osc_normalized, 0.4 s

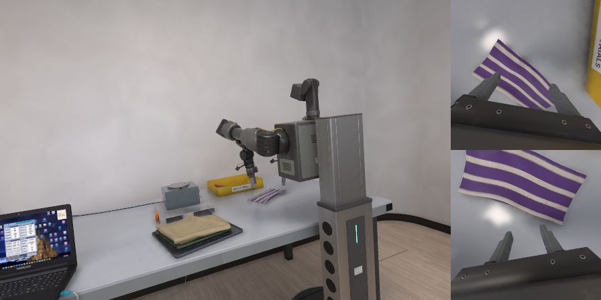R 450 -53 90, 8 13 -99, 85 -52 0, 56. L 550 111 89, -8 -12 -99, 85 -53 -1, 100. Base. Camera -1008 878 545, 93 -35 -12, -36 -93 -11

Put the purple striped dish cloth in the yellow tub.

[0.035, 0.174, -0.051, 0.043, -0.031, -0.393, -0.01, 0.078, -0.139, -0.044, -0.047, 0.041, -0.394, -0.82, 0.000, 0.000, 0.000]
